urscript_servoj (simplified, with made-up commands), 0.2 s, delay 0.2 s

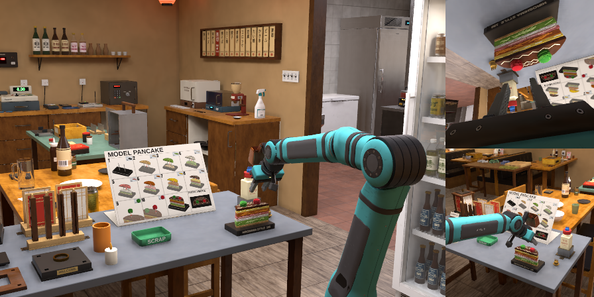R joints 4 -24 127 1 35 -1, 558 -30 156, 67 -3 -74, 5 100 1, 40. Base. Camera -963 861 645, 88 -43 -19, -44 -90 1
servoj([0.0667, -0.4124, 2.2114, 0.0239, 0.6074, -0.0251])
rq_move(163)
set_base([0.000, 0.000, 0.0000])

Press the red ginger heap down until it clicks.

servoj([0.0687, -0.5089, 2.1437, 0.0217, 0.7674, -0.0226])
rq_move(80)
